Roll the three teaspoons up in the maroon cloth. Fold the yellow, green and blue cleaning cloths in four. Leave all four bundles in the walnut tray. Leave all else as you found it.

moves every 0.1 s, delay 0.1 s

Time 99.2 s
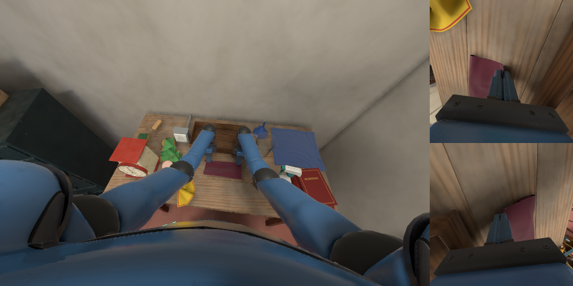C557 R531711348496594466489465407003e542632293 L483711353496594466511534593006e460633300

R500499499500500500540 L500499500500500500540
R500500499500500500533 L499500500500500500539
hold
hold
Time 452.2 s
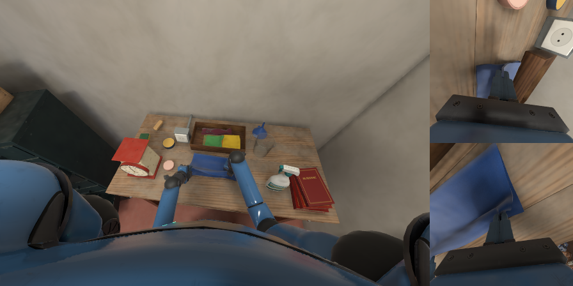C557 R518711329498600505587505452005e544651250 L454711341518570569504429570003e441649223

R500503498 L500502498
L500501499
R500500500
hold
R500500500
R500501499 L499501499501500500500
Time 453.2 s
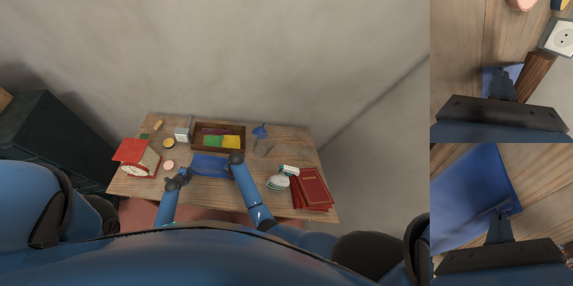C557 R518714327499600503588502452005e544651250 L454714339519568571503428569003e441649222

R500506495497500499500 L499507497502500500500
R500504496498500499500 L499505498
R500502497 L500503499
R500501498
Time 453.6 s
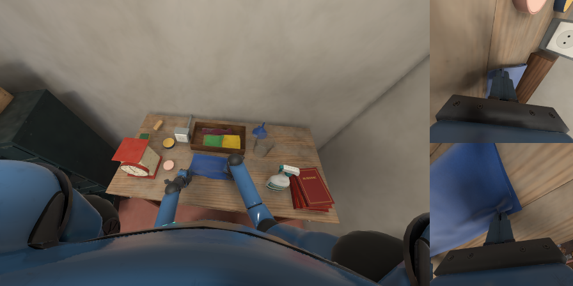C557 R518716325500600500588500452005e543651250 L453716338519567572503426568003e441649221

hold
R500500500
hold
R500500500500500500536 L500499500500500500517
R501500500 L500499499
R502499500 L500499498
R503498500 L499497498
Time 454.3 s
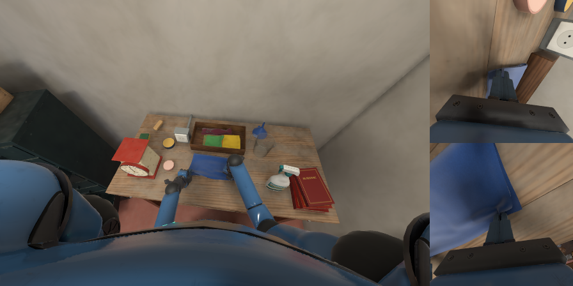C557 R518716325500600500588500452010e544651250 L453716338519567572503427568003e441649221

R504498499 L499496497
R505497499 L499496494
R505496499 L499494493
R504496499 L499493493
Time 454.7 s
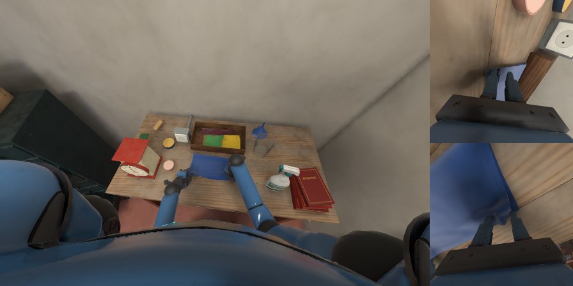C557 R519715325500600500588500452041e544651249 L453715337519567572503426568020e441648219

R503496499 L498493494
R503496500 L498494494
R503495500 L498493494
R503494500 L499493495
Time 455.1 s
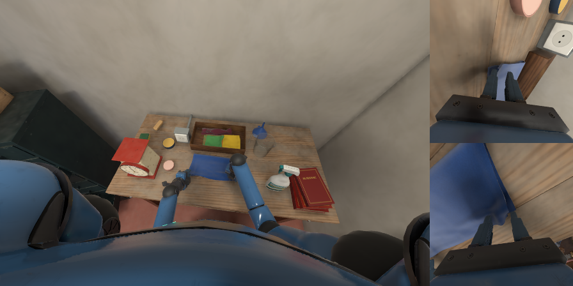C557 R521713325500600500588500452041e545652248 L452712333519567572504426568020e442647215

R502493499500501500500 L499493495499500500500
R502492499501502500500 L499493496498500500500
R503492500502503501500 L499493497498499500500
R503491500 L499493497498500501500
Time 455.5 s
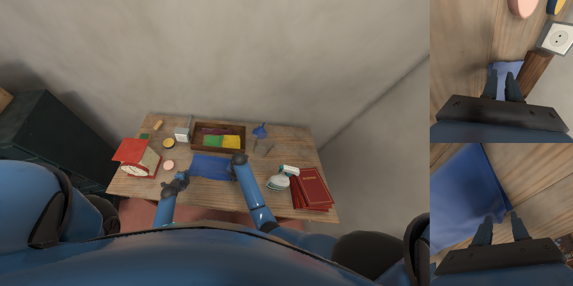C557 R522710325500600501587501450041e545652247 L452708331519568571503428569020e442646213

R503491499501502501500 L499492497498500501500
R503491499501503501500 L499493497497500501500
R502491500501503500500 L500493497497500501500
R502491500502502500500 L500493497498500500500
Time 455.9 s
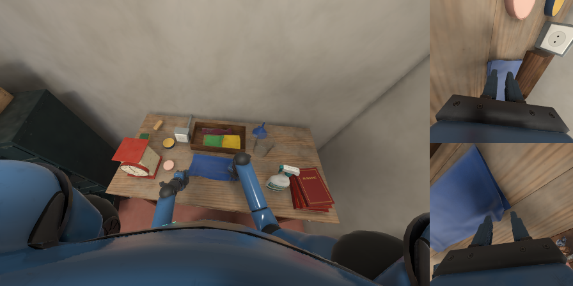C557 R524706325498600503584503447041e546652246 L451705330518571568504431572020e442646212

R503492500502502501500 L499493497498500500500
R503493499501502501500 L499493497498500501500
R501494499501502500500 L500495498498500501500
R501496500 L500497499
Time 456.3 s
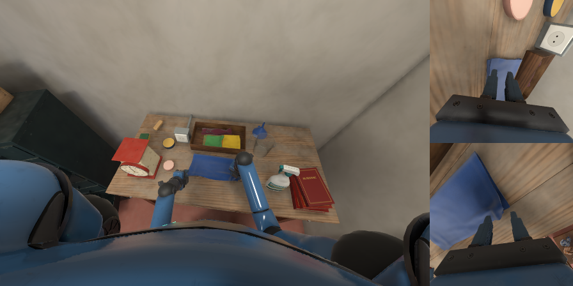C557 R525703325497600506583505444041e546652244 L451703329517573566505433574020e442645211

hold
R500499500 L500499500
hold
hold
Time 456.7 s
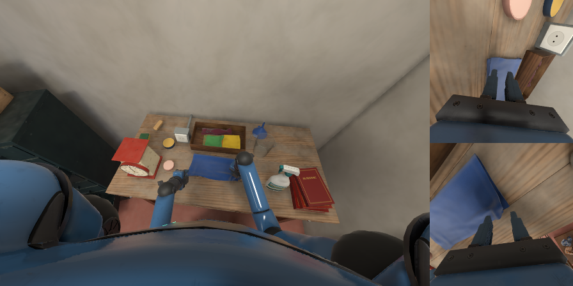C557 R525702324498600506582505444041e546652244 L451702329517574565505433574020e442645211

hold
R501498501501500501500 L501499500498498499540
R501495502 L503497501496496498500
R502491503503500500500 L507495503494493496500
R502488505504500500500 L511493504492490494500
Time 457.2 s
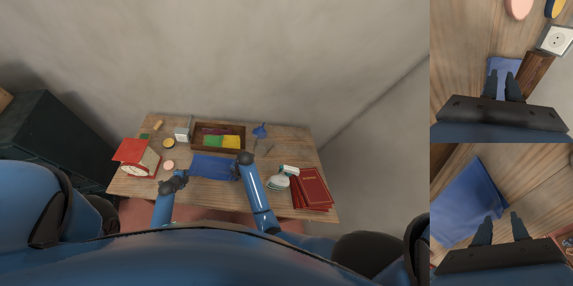C557 R525701325497600507582507444041e546652244 L452701329516576564501435576020e441646212

R503487505504500501500 L512491505490488494500
R503486505504500501500 L511491504490487494500
R503486505504500501500 L511491504490487494500
R502486505505499501500 L512493504490488494500
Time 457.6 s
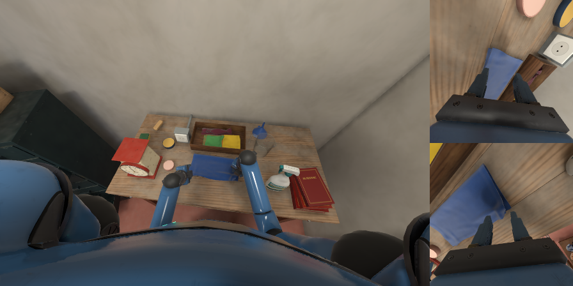C557 R526694327496599514582511444041e547652243 L457697331512583554479449583060e437649221

R502487505504499501500 L513494505491488494500
R503488504504500500500 L513496505491487494500
R502490504504500500500 L514499506492486495500
R502492503503500501500 L515501506492486497500
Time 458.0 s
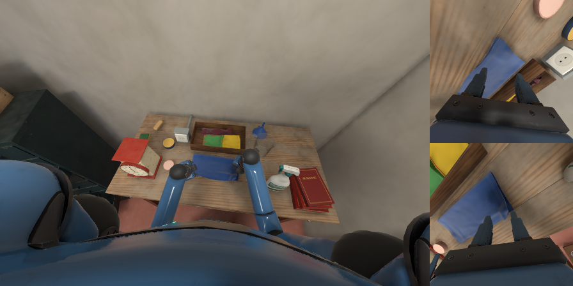C557 R527689329495598521583516446041e547652242 L463695333510589544458464583060e437651231

R502491503502500501500 L515502506492486497500
R502491503502500500500 L516503507493485497500
R501492503503500500500 L516503507493485497500
R501492503503500501500 L516502506493485497500
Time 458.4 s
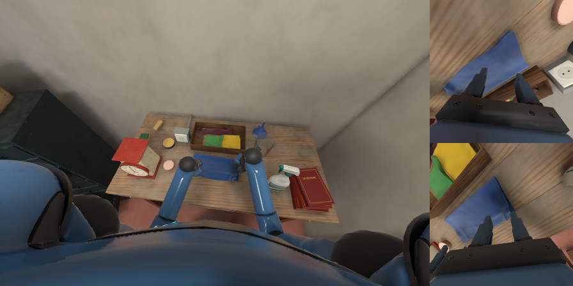C557 R528685331494597524582518446041e547652242 L469696336506593537441474576060e439652240

R502492503503499501500 L515502506493485497500
R502492503 L515503506493486497500
R502492503502500500500 L516503506493486497500
R502491503503500500500 L516503506492485497500
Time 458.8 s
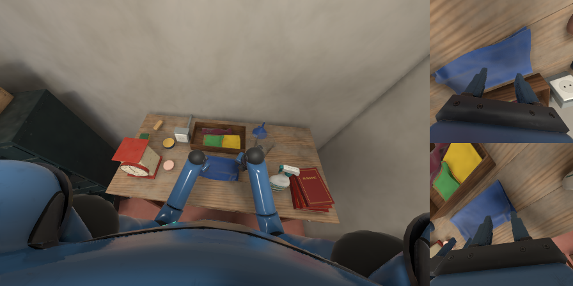C557 R529681332493596528583522448041e547652242 L477698339503597526422486561060e444653253

R501491503503500501500 L516503506492485497500
R502490503503500501500 L516504507493485497500
R503486505504500501500 L517509507493486498500
R503482506506499501500 L517513507492486499500
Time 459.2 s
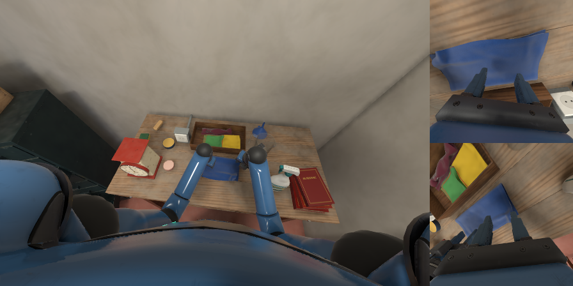C557 R530677334492594533582525449041e547652242 L484700342502599515409495542060e449651263

R504478508507499501500 L516517507492487499500
R505475509508500501500 L515521507493488500500
R505473510509500502500 L513521506494490500500
R505471510509499502500 L509520504495493500500
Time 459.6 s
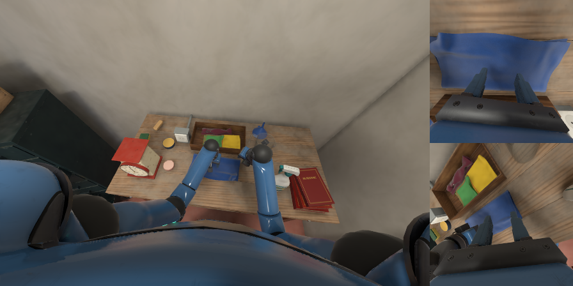C557 R532667337490590543582532453041e547652242 L491708345500600504403499523060e455648273

R506470510509499502500 L505519503498496500500
R505471510509499502500 L502517501
R504478507507499501500 L501512499
R502487504504500500500 L500507499500500500500
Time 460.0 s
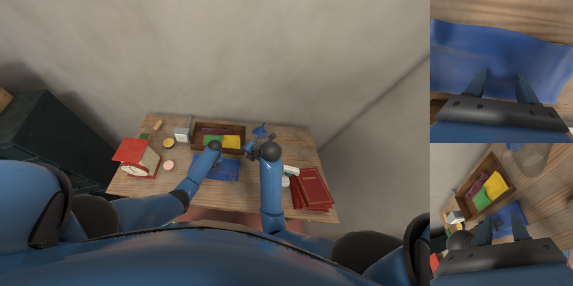C557 R534654342486582555582541459041e548652245 L493717346500600500402500518060e456647276

R501494502502500500500 L500503500
hold
hold
hold
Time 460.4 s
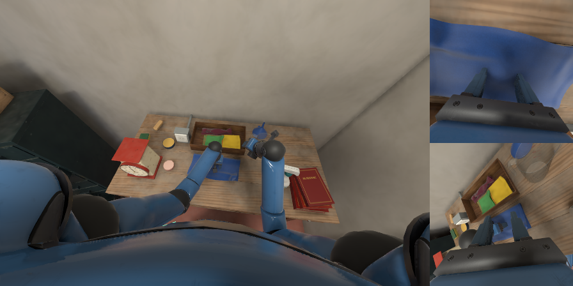C557 R535652343486581557582542461041e548652245 L493718346500600500402500518060e456647276

L500500500
L500501500
R500499500 L500501500
L500501500
hold
R500500500
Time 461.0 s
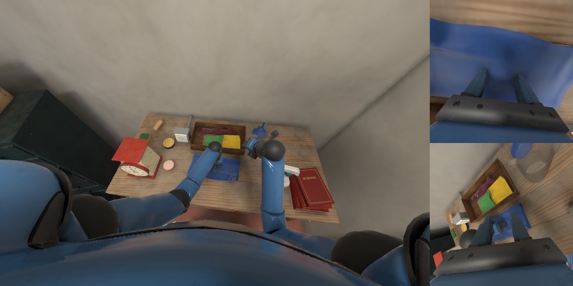C557 R535652343486581557582542461041e548652246 L493718346500600500402500518060e457647276

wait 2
L500501500500500500497
hold
L500501500
hold
L500502500500500500497
hold
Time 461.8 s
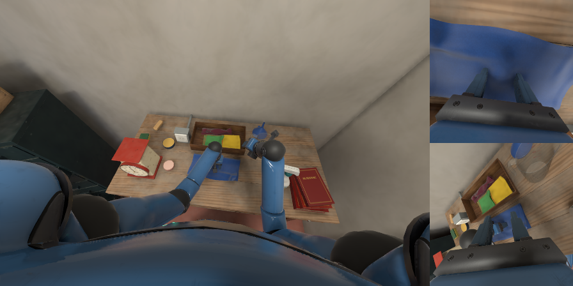C557 R535652343486581557582542461041e548652246 L493719346500600500402500518056e457647276

L500501500500500500497
hold
L499502500500500500497
hold
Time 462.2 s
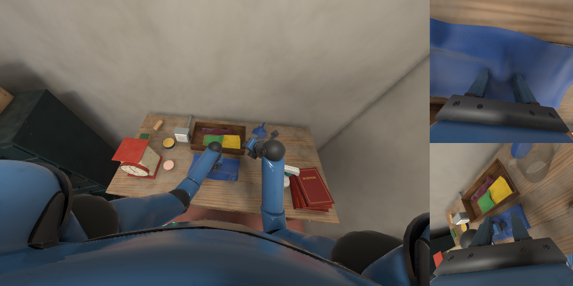C557 R535652343486581557582542461041e548652246 L493719346500600500402500518050e457647276

L500502500500500500497
hold
L500502500500500500497
hold
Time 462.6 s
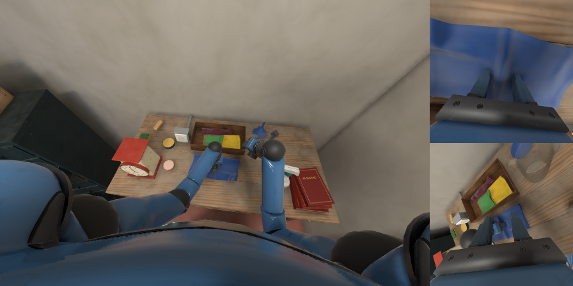C557 R535652343486581557582542461041e548652246 L493719346500600500402500518045e457647276

L500502499500500500497
hold
L499502500499500500497
hold
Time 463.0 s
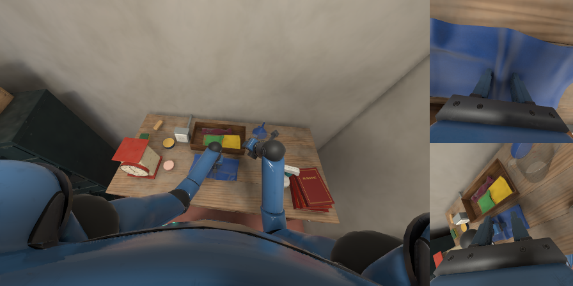C557 R535652343486581557582542461041e548652246 L493719346500600501402500518039e457647276

L500502499500500500497
hold
L499502499500500500497
hold
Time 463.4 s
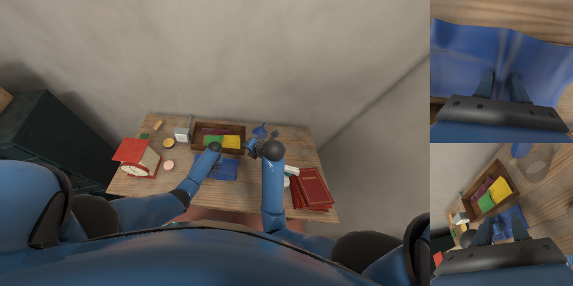C557 R535652343486581557582542461041e548652246 L493719346500600500402500518034e457647276

L500503499500500500497
hold
L499502499499500500497
hold
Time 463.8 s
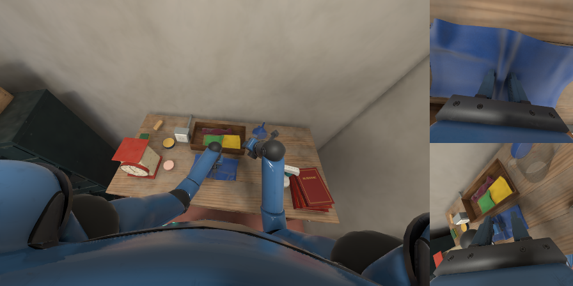C557 R535652343486581557582542461041e548652246 L493719346500600501402500518028e456647276

L500503500500500500497
hold
L500502499500500500497
hold
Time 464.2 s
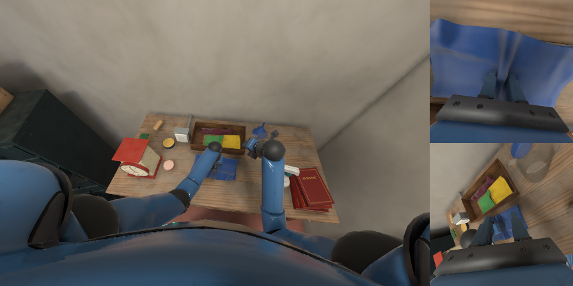C557 R535652343486581557582542461041e548652246 L493719346500600500402500518023e457647276

L499503500500500500497
hold
L500502499499500500497
hold
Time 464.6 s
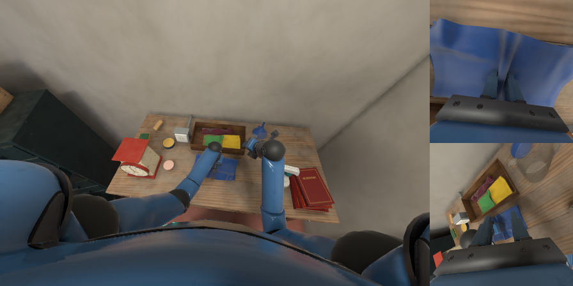C557 R535652343486581557582542461041e548652246 L493719346500600500402500518018e456647277

L499503500500500500497
hold
L500503499500500500497
hold
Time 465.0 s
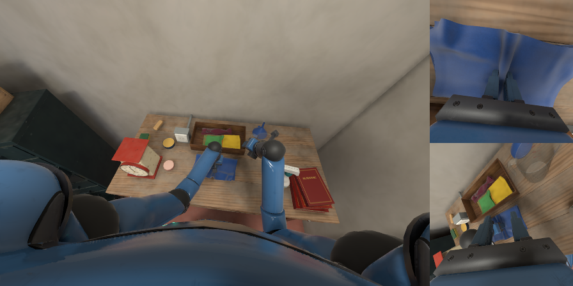C557 R535652343486581557582542461041e548652246 L493719346501600500402500518015e456647276

L500503499500500500497
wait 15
L500501500500500500495
L499502499
L499503499499500500495
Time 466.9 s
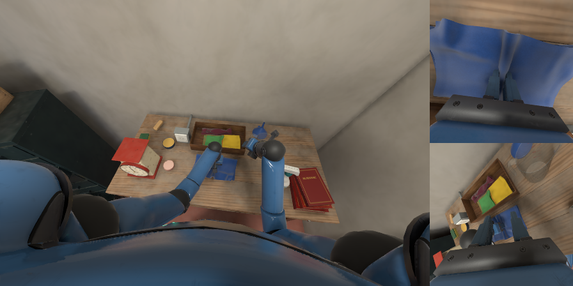C557 R535652343486581557582542461041e548652246 L493719346501600501402500518014e456647276

L499502499
L499501499
hold
L499502499500500500496
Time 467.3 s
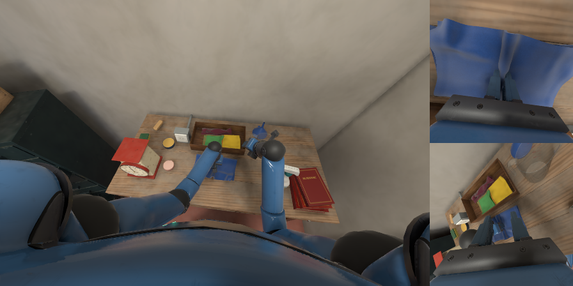C557 R535652343486581557582542461041e548652246 L493719346501600500402501518011e456647276

hold
hold
L500498499500500501500
L500493499500500502500
L500484499499500503500
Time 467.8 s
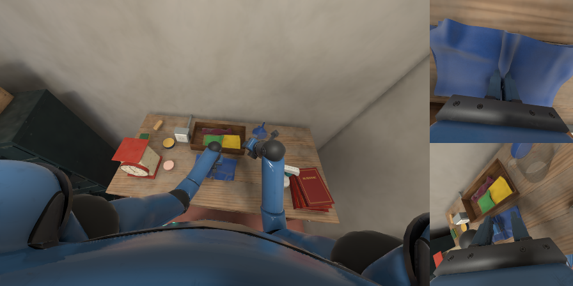C557 R535652343486581557582542461041e548652246 L493718346500600501402500518010e456647276

L500476500500500503497
L500472500501500504497
L500472499501500504497
L500472501502499504497
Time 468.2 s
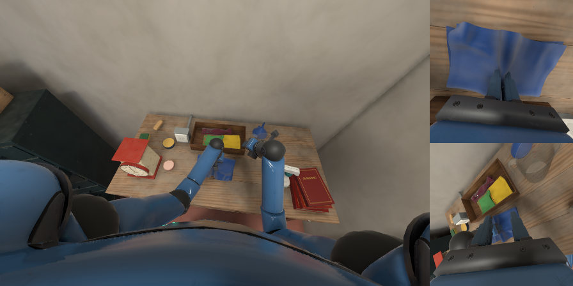C557 R535652343486581557582542461041e548652245 L493707346495600501402495518010e457647275

L500473501503499505497
L500473502505500505497
L500472502506500504497
L500472501506499504497
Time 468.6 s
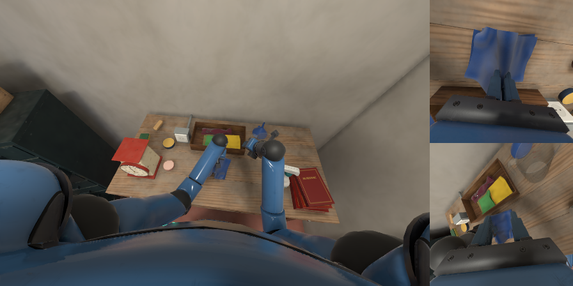C557 R535652343486581557582542461041e548652245 L493696346489599506402488516010e458647275

L500473501506499505497
L500473502506499505497
L501472502506499504497
L501472504507499503497
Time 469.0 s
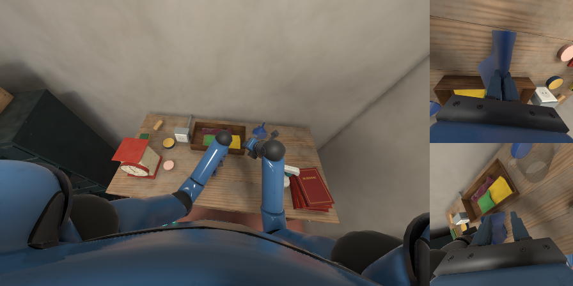C557 R535652343486581557582542461041e548652246 L493682347482597516403480513010e460647274

L501472505508499502497
L500472505509499501497
L500473506510499501497
L501474507509499501497
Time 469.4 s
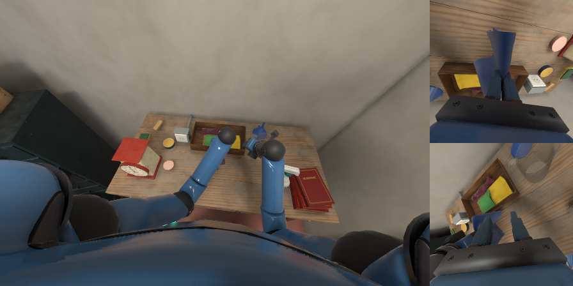C557 R535652343486581557582542461041e548652245 L493670349479594529403476509010e462646274

L502476510507499500497
L502481514503499499497
L502486519500499499497
L503489523498500499497
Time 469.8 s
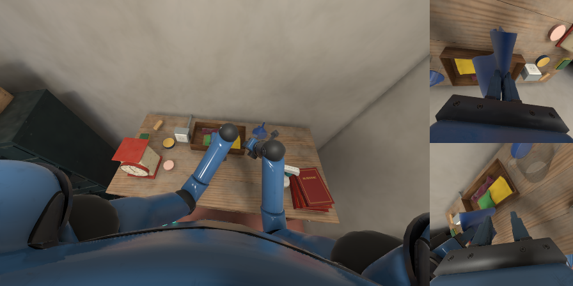C557 R535652343486581557582542461041e548652246 L494660355480591536403476506010e465644279

L504491524497500499497
L504492525496500498497
L504492525496500498497
L504492524496500498500
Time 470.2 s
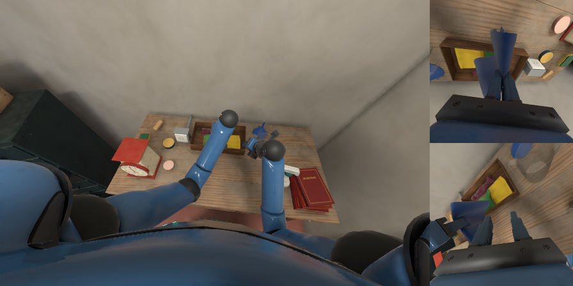C557 R535652343486581557582542461041e548652245 L496656366482594530403479507010e469637290

L505492524496500498497
L505493525495500497500
L505494525495500497497
L504494525495500497500
